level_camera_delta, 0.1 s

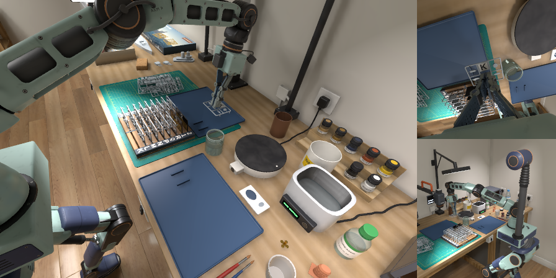R 53 411 646, -18 98 -12, 52 0 -85, 3. Base. Camera 1338, 4 68 73, 100 -6 0

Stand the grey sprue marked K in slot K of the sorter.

R500500500500500500497 B485474500
